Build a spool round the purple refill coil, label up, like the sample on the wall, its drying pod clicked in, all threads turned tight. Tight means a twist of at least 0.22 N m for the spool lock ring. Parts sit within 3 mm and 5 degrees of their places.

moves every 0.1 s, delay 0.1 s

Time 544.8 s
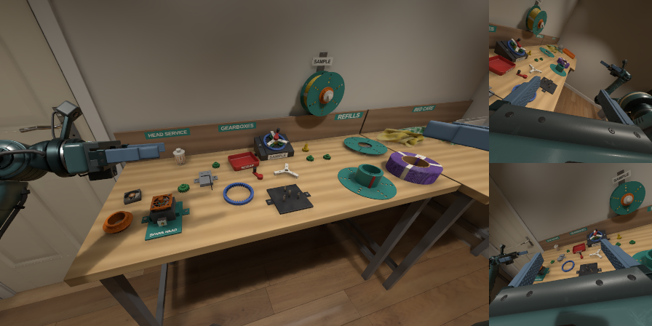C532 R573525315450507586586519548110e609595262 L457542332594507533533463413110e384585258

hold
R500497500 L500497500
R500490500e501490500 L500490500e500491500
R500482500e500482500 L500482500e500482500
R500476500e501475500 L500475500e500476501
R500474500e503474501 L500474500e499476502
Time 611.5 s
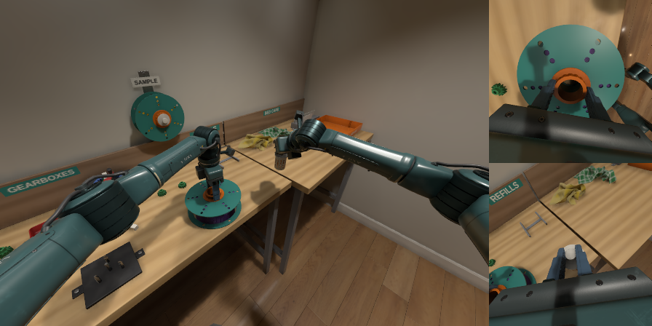C532 R535581400486564576598500518019e597554307 L472608372501600501531500405056e441556303

L499510500499529501500
L499510500499521501500
L499510500499518501500
L499510500499517500500
L499510500499517500500
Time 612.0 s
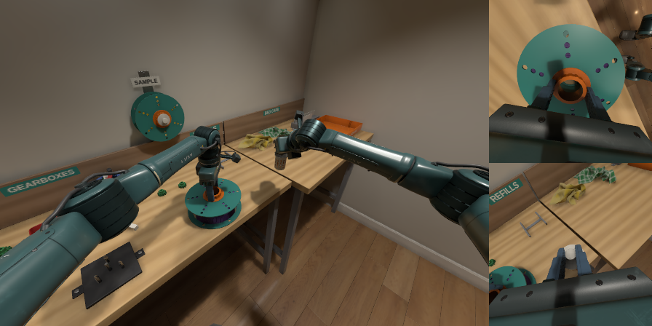C532 R535581400486564576598500518019e597554307 L472608372500600501486501401056e440555304

L499510500499517500500
L499510500499517500500
L499510500499517500500
L499510500499516501500
L499510500499517501500
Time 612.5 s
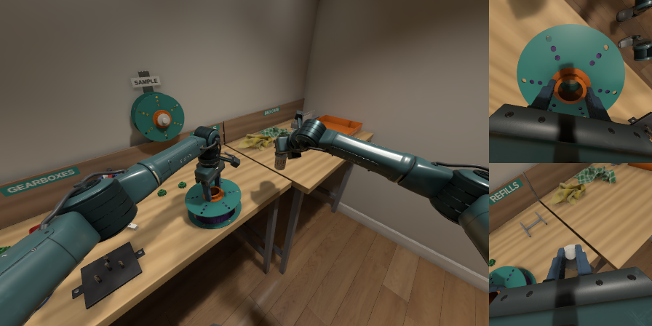C532 R535581400486564576598500518019e597554307 L472608372500600501457501410056e440555304

L499510500499517500500
L500501501500499500500
hold
hold
L500501500500500500500
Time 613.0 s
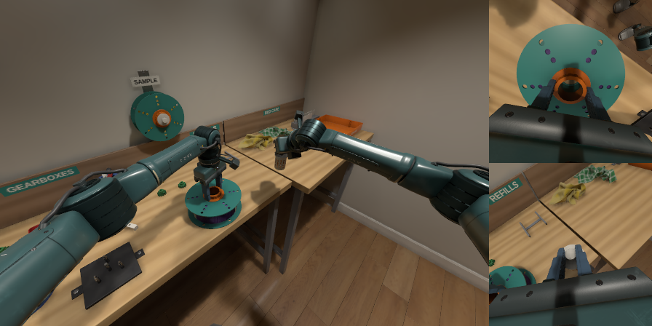C532 R535581399486564575598500518019e597553307 L472608371500600501451501413056e440555303

hold
L500501500500500500520
hold
hold
hold
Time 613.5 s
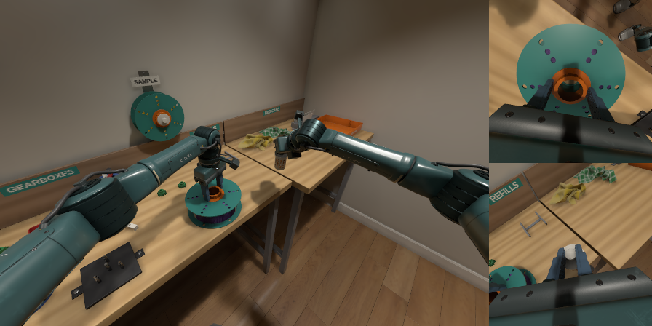C532 R535581399486564575598500518019e597554307 L472608372500600501451501413073e440555303

hold
L500500500
R498500500500499500500 L500499500
R493501498500498500500 L500496500
R487502497500496500500 L499492500500499500500
R477503494500494500500 L497487499499496498500
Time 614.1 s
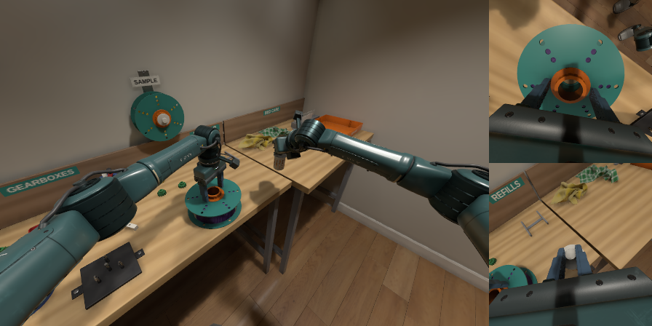C532 R532582399484564575598500521019e596554307 L472607371500600501451501413076e440554303

R467503491500492500500 L494485499498492496500
R458503488500491500500 L486485498497486492500
R452503485500491500500 L477488497497479489500
R449502483500492500500 L465490498497474486500
R448501481500493500500e475501511 L457490499497471484500
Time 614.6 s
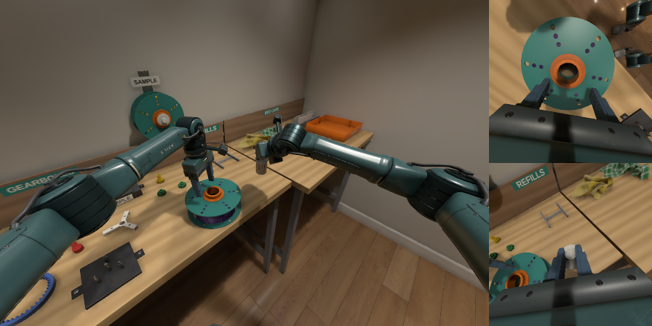C532 R510583392473564572593500536019e587556312 L462600371516599498479502402076e427554302

R450500480500493500500e474498511 L453485503498471482500
R450498479500493500500 L452479508500471481500
R452498478500493500500 L458473513503472480500
R454499476500492500500 L465466517505472480500
R459502476500491500500 L475464518506474481500
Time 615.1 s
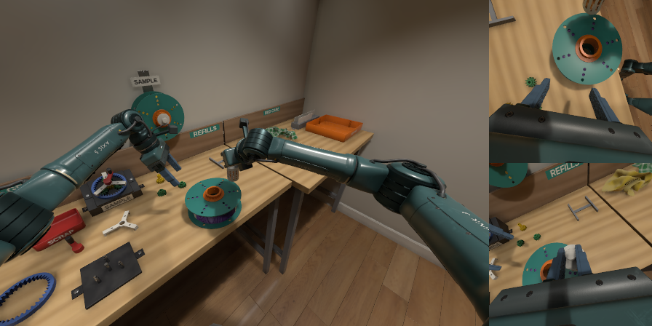C532 R484582381464564568588500547019e573556317 L439587376546587517532501405076e405556294

R464504478500491500500 L483465519508475482500
R473506483500493501500 L490473516508479485500
R482506488500495501500 L495481511507484489500
R490505493500496500500 L498490506505490493500
R496503497 L500496503
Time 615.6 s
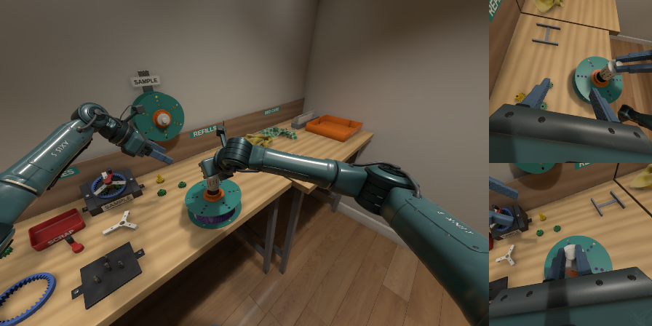C532 R471585373456564563582500557019e567558318 L434574382555571544562500422076e397559288

R499502499500499500500 L500500501501499499500
hold
L500500500
hold
hold
R501500501
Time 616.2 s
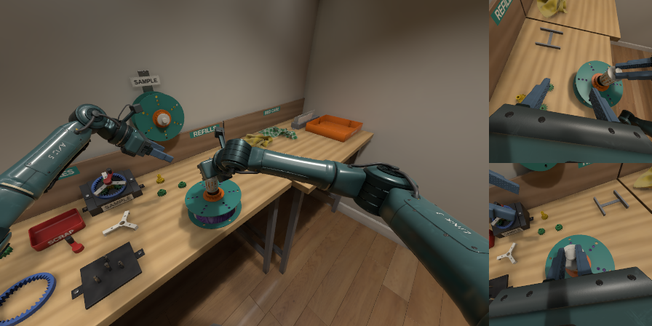C532 R471586373455564562581500558019e567558318 L434574383556570545563500422076e396560287

R501501502
R501503502
R501505502
R501506501
R500506500
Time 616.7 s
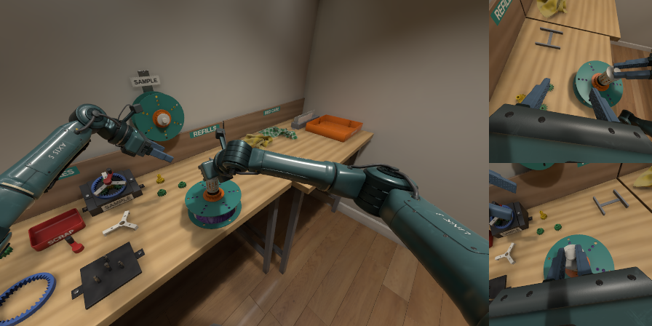C532 R471588374456564562581500558019e567559317 L434574383556570545563500422076e396560287

R500505500
R500505500
R500506500
R500506500e500500500
R500506500e500500500
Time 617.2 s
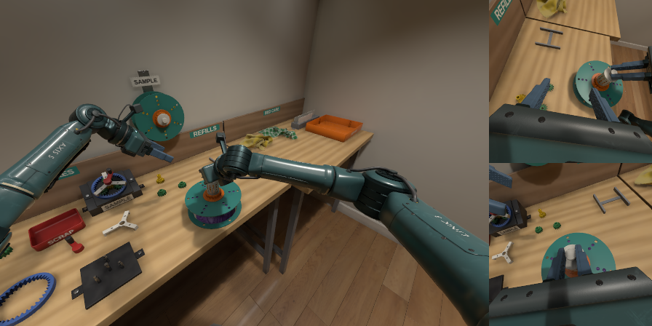C532 R471591374456564562581500558019e567560317 L434574383556570545563500422076e396560287

R500505500e500500500
R500505500
R500505500
R500506500
R500506500
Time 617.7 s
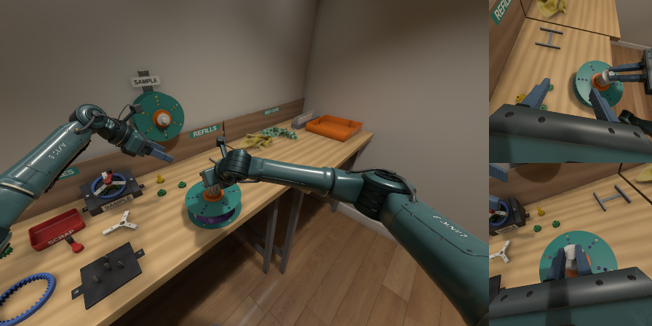C532 R471594374456564563581500558019e567561317 L434574383556570545563500422076e396560287

R500506500
R500506500
R500505500
R500505500
R500505500
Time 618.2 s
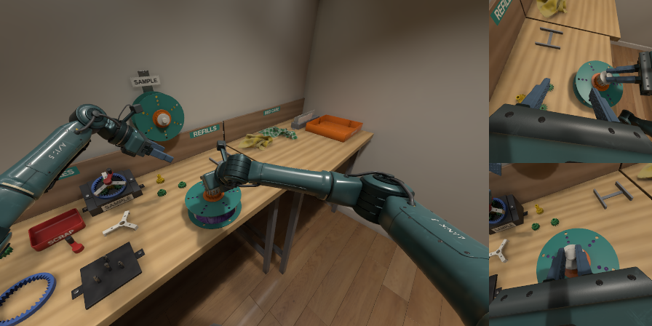C532 R471597374456564562581500558019e567563316 L434574383556570545563500422076e396560287

R500506500
R500506500
R500506500
R500505500
R500505500
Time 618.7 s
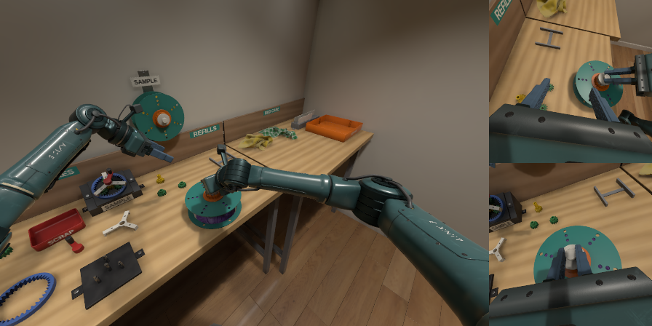C532 R471600374456564562581500558019e567565316 L434574383556570545563500422076e396560287

R500505500
R500505500
R500505500
R500505500
hold
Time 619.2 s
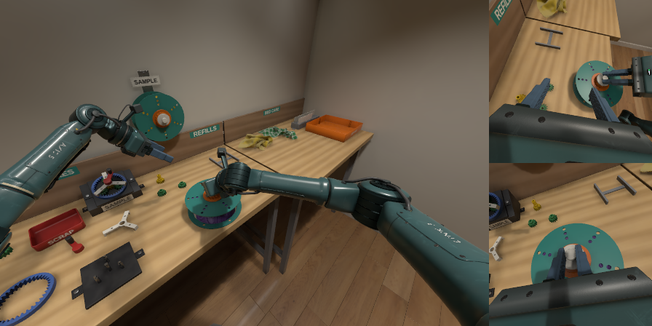C532 R471602374456564563581500558019e567566316 L434574383556570545563500422076e396560287

R500501500
R500500500
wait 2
R500501500
R500503500
R500504500
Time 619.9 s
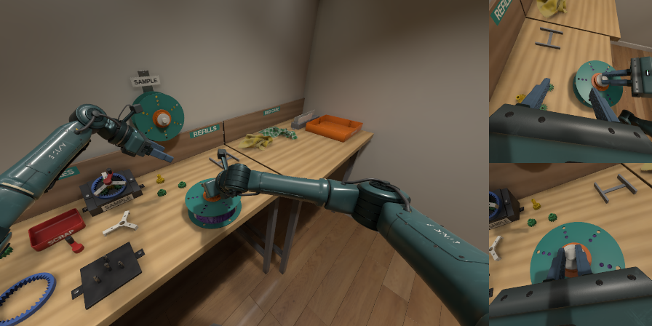C532 R471603374456564563581500558019e567567315 L434574383556570545563500422076e396560288

R500506500
R500508500500500500500
R500511500
R500513500
R500516500
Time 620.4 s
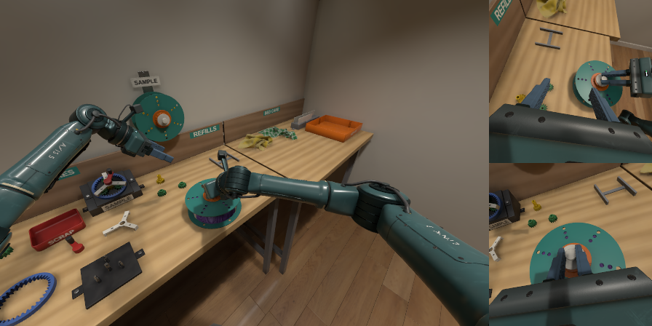C532 R471603374455562564581499558019e567568316 L434574383556570545563500422076e396560288

R500518500
R500520500
R500523500
R500525500
R500527500
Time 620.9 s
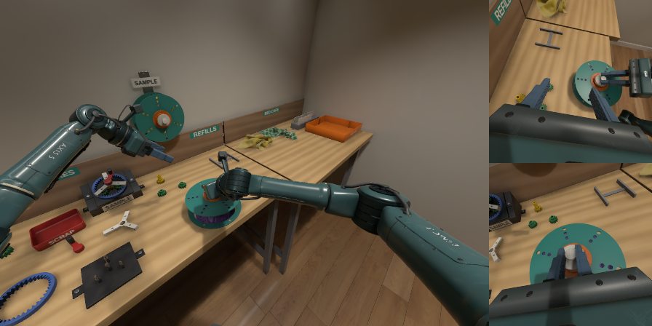C532 R471603375454560565581499558019e567569316 L434573383555570545563501422076e396560288

R500529500
R500531500
R499502502499500500500 L499503503
R499502502499500499500
hold
